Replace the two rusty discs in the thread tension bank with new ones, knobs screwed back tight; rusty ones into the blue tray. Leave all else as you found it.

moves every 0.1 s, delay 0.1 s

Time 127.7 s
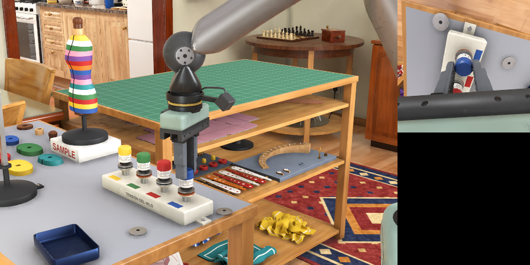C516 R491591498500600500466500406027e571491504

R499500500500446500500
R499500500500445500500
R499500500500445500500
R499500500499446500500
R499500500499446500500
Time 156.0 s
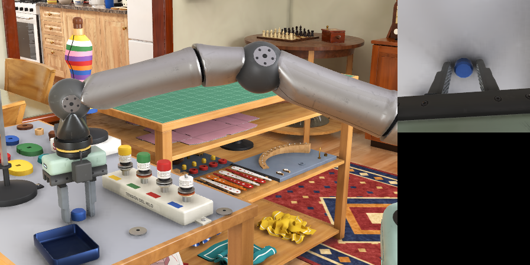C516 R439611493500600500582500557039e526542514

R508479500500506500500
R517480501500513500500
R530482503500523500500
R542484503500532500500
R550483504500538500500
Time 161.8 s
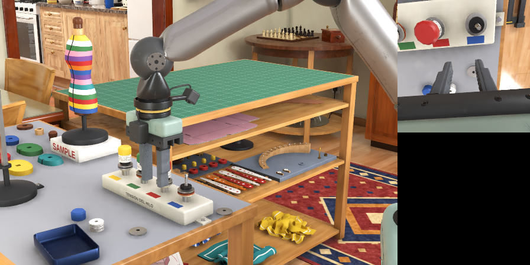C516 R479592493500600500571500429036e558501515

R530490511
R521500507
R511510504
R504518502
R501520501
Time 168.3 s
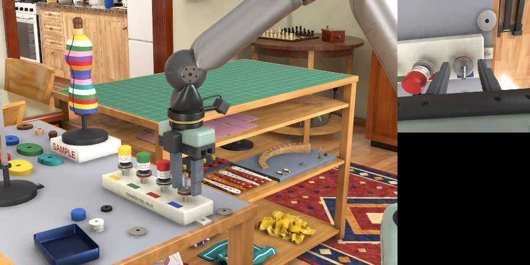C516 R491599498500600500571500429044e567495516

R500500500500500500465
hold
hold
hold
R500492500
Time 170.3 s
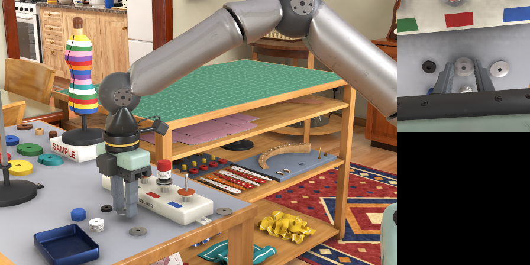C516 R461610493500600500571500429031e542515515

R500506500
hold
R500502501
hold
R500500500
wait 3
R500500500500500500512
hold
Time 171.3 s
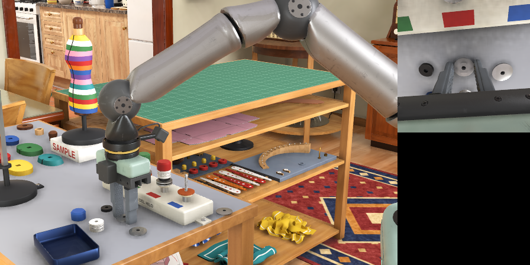C516 R461612492500600500571500429031e541516515

hold
hold
hold
R500497500
R500492500
R503480501
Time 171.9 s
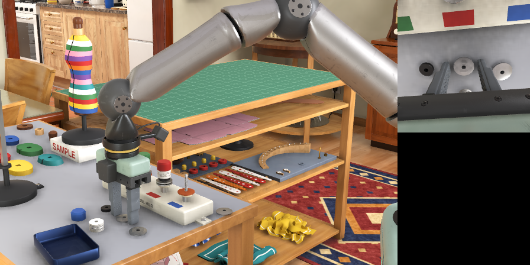C516 R461611492500600500571500429043e541516515

R507469502
R517465503
R529468505
R537472507
R540476507
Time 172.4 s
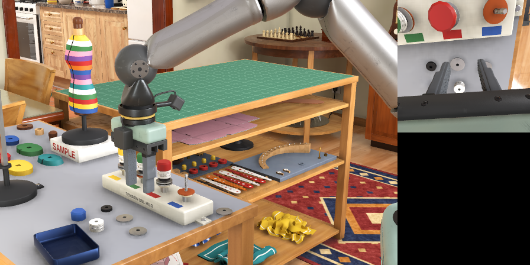C516 R471595495499600500571501429043e551506515

R538481506
R535484506
R527496504
R519509503
R510521502
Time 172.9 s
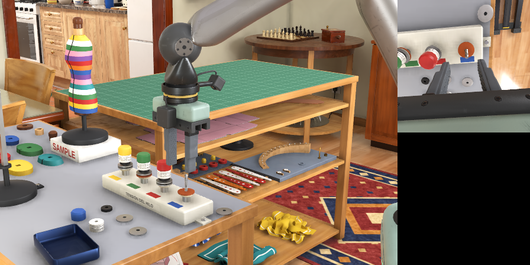C516 R489588498499600500571501429043e570493515

R504527501
R500525500
R500519500
R500510500
R500505500
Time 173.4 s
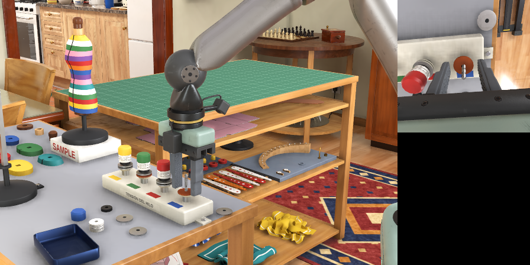C516 R491600498500600500571500429043e567495516

hold
hold
R500500500500500500460
R500500500500500500460
R500500500500500500490
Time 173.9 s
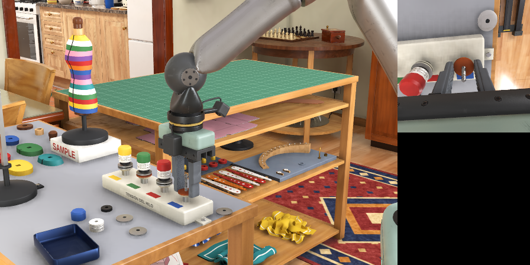C516 R491601498500600500571500429031e566495516

R500500500500500500490
R500500500500500500490
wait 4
R500491500
R500482500
R500475500
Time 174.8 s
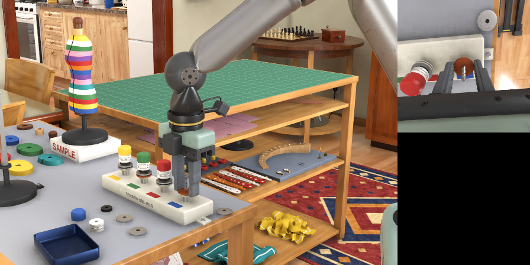C516 R491599498500600500571500429031e567495516

R499474499
R495479495500497500500
R489488491500494499500
R480499483500490499500
R473506477500486500500
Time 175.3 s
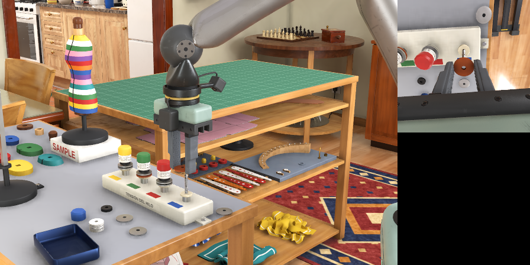C516 R488588496500600500574500432031e569493515

R468510472500483500500
R466510470500482501500
R464511469500482501500
R464511469500482501500e464531492
R464511469500482500500
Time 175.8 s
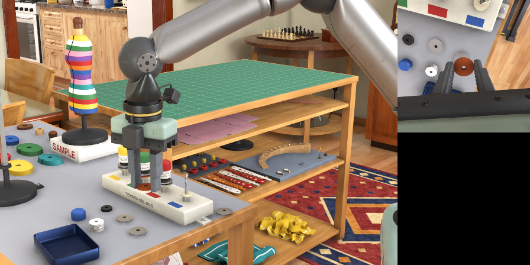C516 R471592480500600500591500459031e551505512

R465510469500482500500
R465511469500482501500
R465511470500482501500
R468509473499483501500
R473509477500486501500
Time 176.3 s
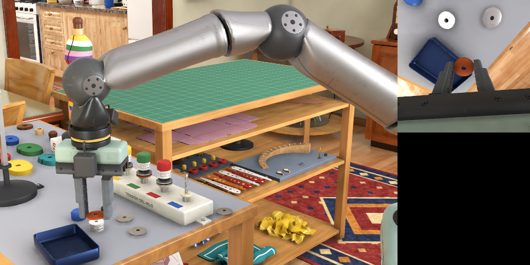C516 R452598463501600500600499493031e533526501

R482511484500491501500
R490514490500495500500
R496508497
hold
hold
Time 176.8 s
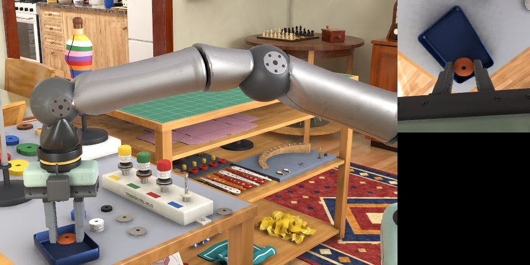C516 R443604455500600500600500509031e526540491

hold
R502508502
R503516503
R502517502
R501515500
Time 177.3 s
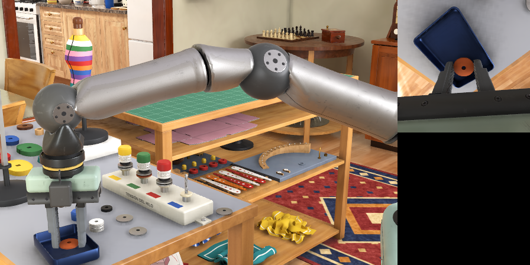C516 R444607456500600500600500509031e526540492

R500509500
hold
hold
hold
R500502500500500500510
R500502500500500500506
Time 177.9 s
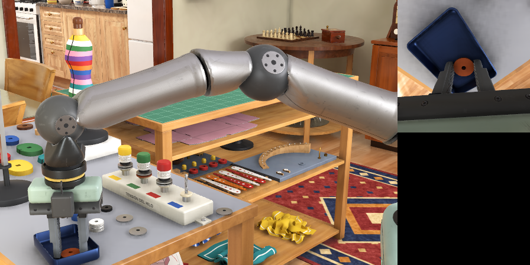C516 R444611456500600500600500508031e526540493

hold
hold
R501496500
R501486500
R504476502500501500500
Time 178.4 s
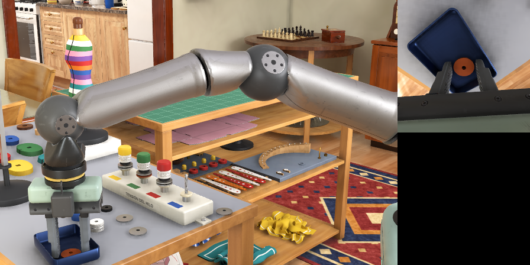C516 R444611456500600500600500508037e526540493

R510472506500504500500
R519476513500508500500
R530483520500511500500
R538488526500514500500
R543489528500516500500e534457529
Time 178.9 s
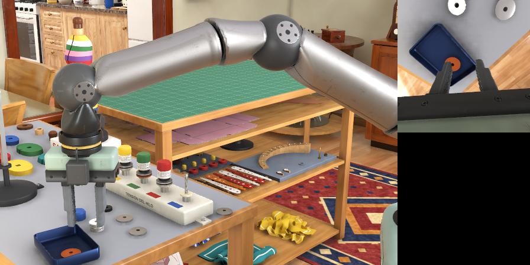C516 R453598462500600500600500497037e533525500

R544490529500517499503e536460525
R544490529499517499500
R544489529500517499500
R544489529500517499500
R544489529500517500500
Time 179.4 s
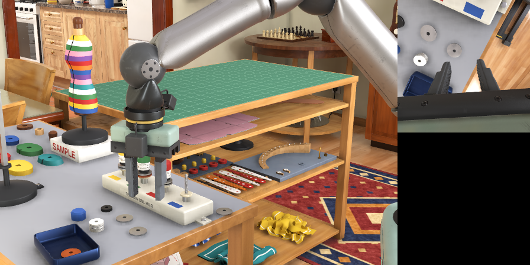C516 R477593478500600500594500466040e554503513

R544489530500516500500
R544493529500516499500
R543499529500517499503
R537511525500514499500
R527527518500510499500
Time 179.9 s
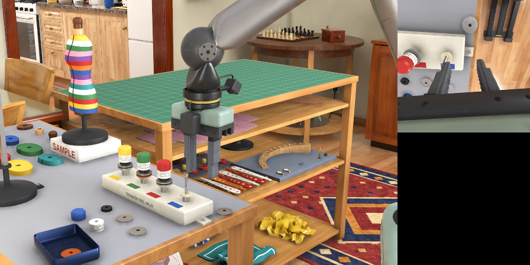C516 R501589495499600500578501437042e579488513

R516533511500506499500
R508527505500503500500
R502517501
R500508500
hold
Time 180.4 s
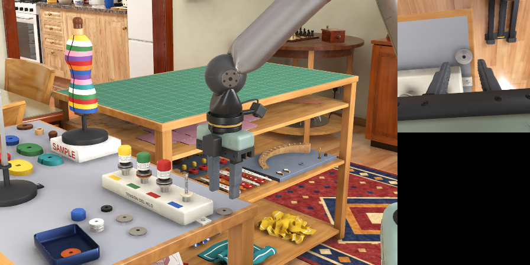C516 R509602501500600500571500429043e579488514

hold
hold
R500508500
R500517500
R500520500
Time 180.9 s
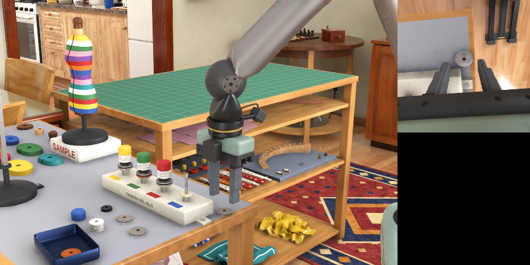C516 R509605501500600500571500429043e578489515

R501518501
R501511501
R500504500
hold
hold
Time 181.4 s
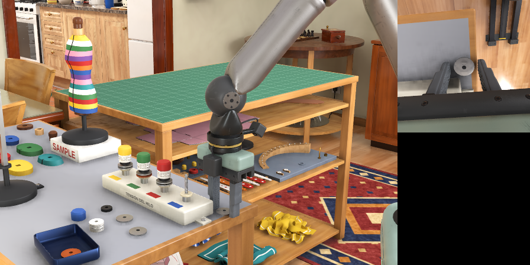C516 R509612501500600500571500429043e574491516

R500500500500500500460
R500500500500500500460
R500500500500500500468
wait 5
R500497500
R500492500
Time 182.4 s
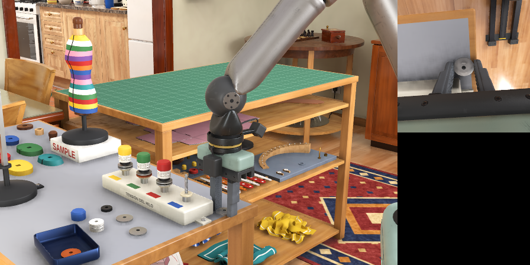C516 R509612501500600500571500429031e574491516

R500479500
R497466500
R489457498
R478456497
R468465496
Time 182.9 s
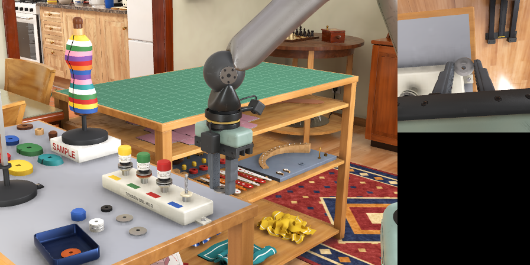C516 R507598501499600500571500429031e581488513

R463478496
R469494497
R480505497
R490507499
R497505500
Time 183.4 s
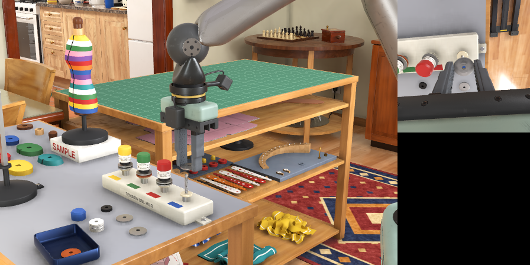C516 R492588498500600500571500429031e572492515

R500502500
hold
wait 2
R500501500
R500503500
R500504500
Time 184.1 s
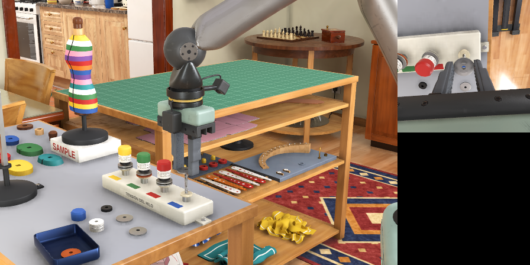C516 R491589498500600500571500429031e571492515

R500505500
R500506500e498503504
R500506500
R500506500
R500505500
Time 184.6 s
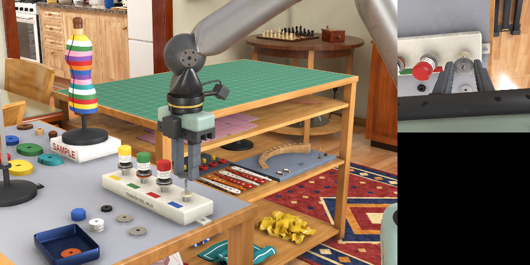C516 R491592498500600500571500429031e570493516

R501505500
R501505500
R500506500
R499506500
R500505500
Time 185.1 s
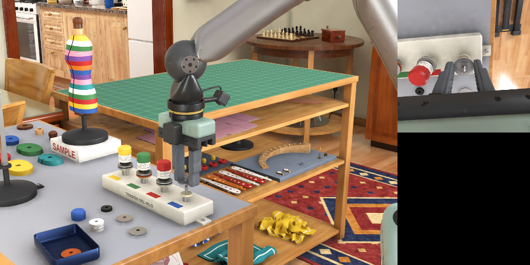C516 R491595498500600500571500429031e569494517

R500505500
R500506500
R500506500
R500505500
R500506500
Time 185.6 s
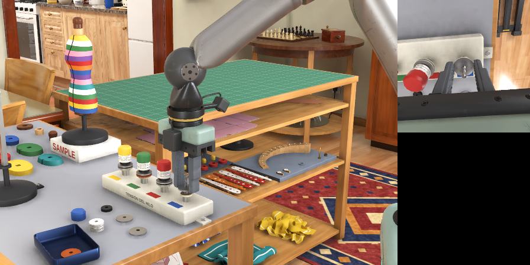C516 R491599498500600500571500429031e567495517

R500505500
hold
hold
R500501500500500500512
hold
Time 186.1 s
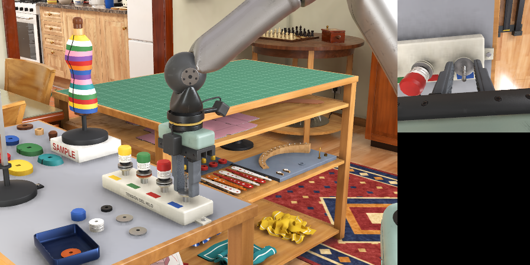C516 R491600498500600500571500429031e566495517

hold
hold
R500498500
R500492500
R500484500
R500476500
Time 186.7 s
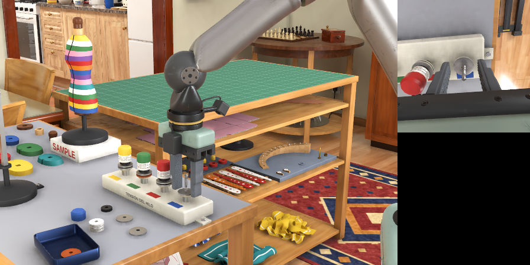C516 R491599498500600500571500429043e567495517

R498472500
R491476498
R482486496
R472501495
R465512494
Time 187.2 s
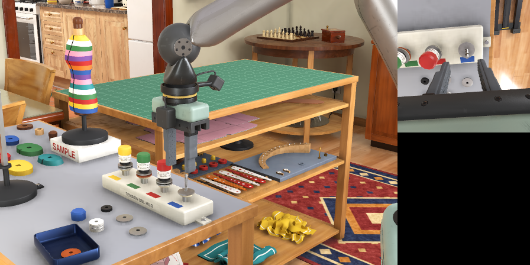C516 R487587497500600500571500429043e568494516

R459518493
R457519492
R462521493
R471521495
R484519497
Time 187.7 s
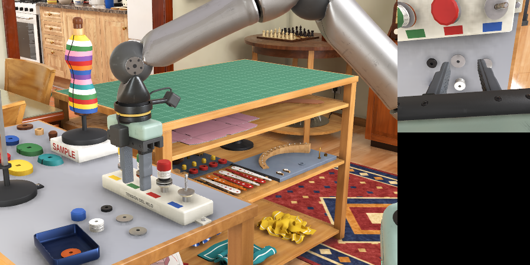C516 R466596493500600500571500429043e548509515

R494516499
R498508500
hold
R500500500
hold
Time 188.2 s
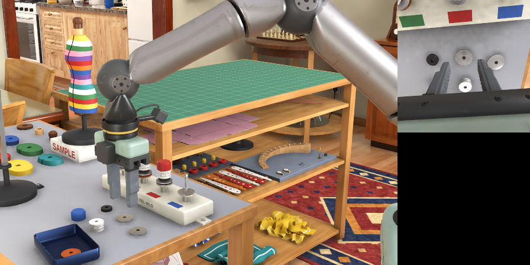C516 R461603492500600500571500429043e543514515

R500503500
R500510500
R500518500
R500520500
R500517499
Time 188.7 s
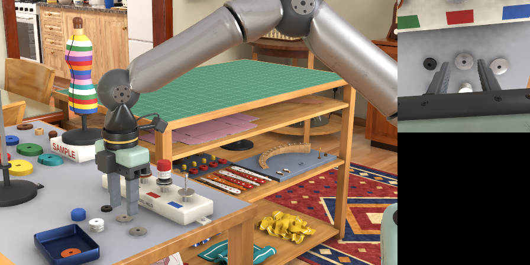C516 R461608492500600500571500429043e542515515

R500509499
R500503500
hold
R500501501500500500460
R500500500500500500460
R500500500500500500460
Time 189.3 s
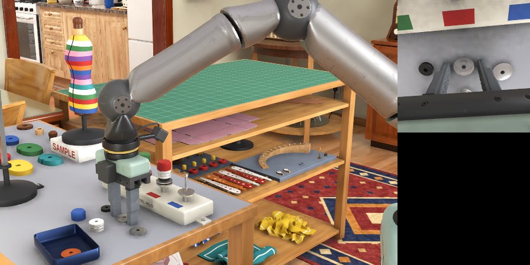C516 R461612492500600500571500429041e541517515

hold
hold
hold
R500497500
R501492500
R504482501
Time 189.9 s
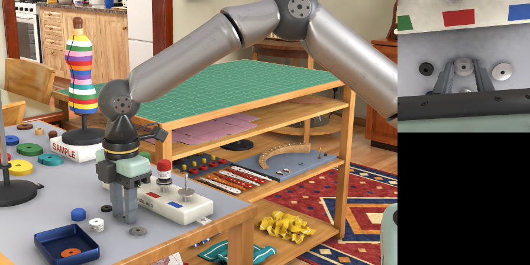C516 R461611492500600500571500429031e541516515

R509473502
R520469503e522478506
R531471505
R538473508
R541476507
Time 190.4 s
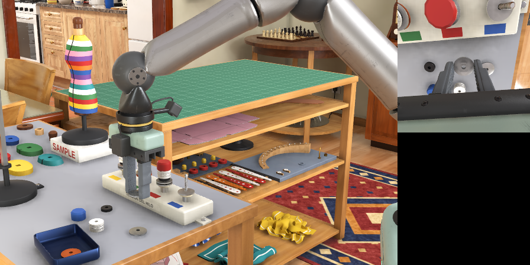C516 R470598494499600500571501429031e551506517

R539479506
R534482506
R525492505
R516502503
R507505501
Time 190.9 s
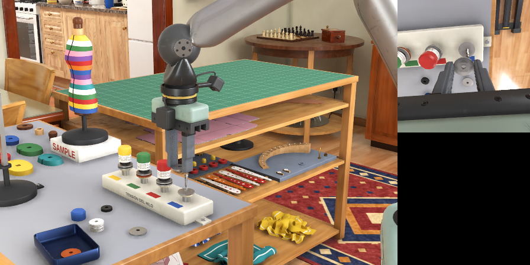C516 R489588498499600500571501429031e570493516

R502503500
R500502500
hold
hold
hold
hold
